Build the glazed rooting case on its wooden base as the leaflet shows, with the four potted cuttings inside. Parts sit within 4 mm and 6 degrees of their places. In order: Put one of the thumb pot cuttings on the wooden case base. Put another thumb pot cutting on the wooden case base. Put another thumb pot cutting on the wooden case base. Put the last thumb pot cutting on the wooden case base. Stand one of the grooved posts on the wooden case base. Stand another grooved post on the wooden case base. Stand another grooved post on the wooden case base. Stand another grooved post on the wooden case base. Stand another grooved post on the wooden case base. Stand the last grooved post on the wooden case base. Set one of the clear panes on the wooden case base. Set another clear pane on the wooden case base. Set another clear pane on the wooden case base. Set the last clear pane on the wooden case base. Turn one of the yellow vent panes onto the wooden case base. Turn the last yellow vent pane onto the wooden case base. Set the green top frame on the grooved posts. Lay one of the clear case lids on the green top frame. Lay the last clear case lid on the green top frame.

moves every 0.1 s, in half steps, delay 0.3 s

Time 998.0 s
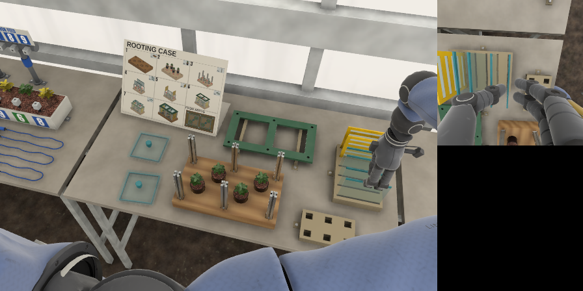C552 R614729403500600501474501404014t500481677i515518678m485517678e612597303

R500538506
R497540500t500504500i500497500m500496500
R497530500t500505500i500496500m500495500
R496518498t500505500i500496500m500495500
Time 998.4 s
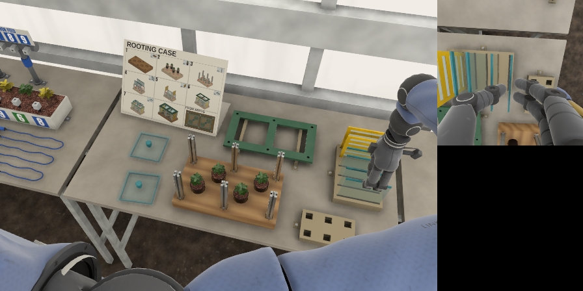C552 R615734404500600501475500403014t500481677i515518678m485517678e612601306

R497504497t500505500i500496500m500495500
R497498497t500505500i500496500m500495500
Rt500505500i500496500m500495500
Rt500500499i500496500m500500499
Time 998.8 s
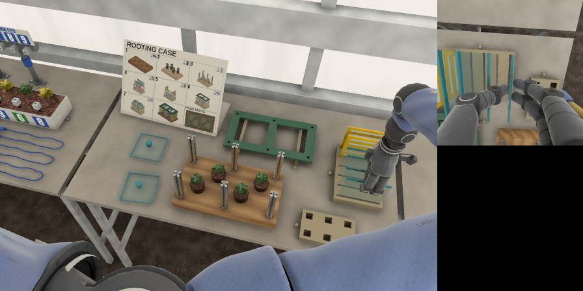C552 R615740404500600501475501403004t500486677i515514678m485512678e612603307

R497494500t500505498i500497499m500495498
R497476500t500515493i500491496m500488495
R497452500t500523489i500485493m500482492
R496422498t500524487i500483492m500481491
R490402498m500480491
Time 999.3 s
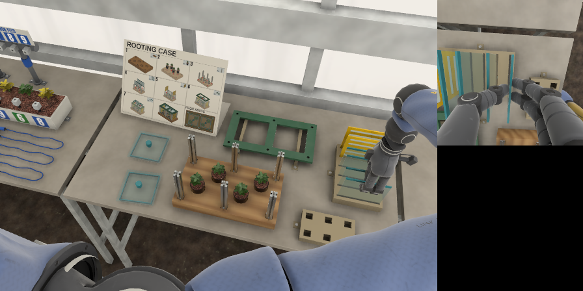C552 R615739404500600501475501403001t500488677i515511678m485511678e612603306

R476394498499500499500i500483492e500462489
R460398499e497462500
R441410501497500500500e497468500
R424422501e496474507
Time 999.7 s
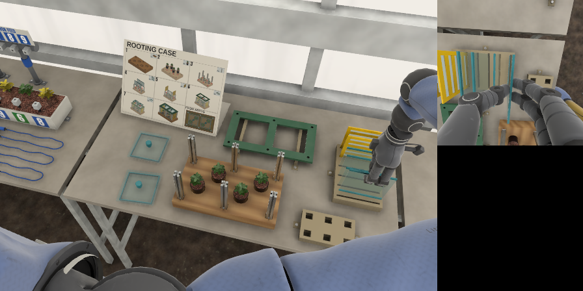C552 R614722404500600502475502403000t500490676i515511678m485510678e613596301

R412434501
R404444500496500501500
R398456500e489464529
R394462501e486454532
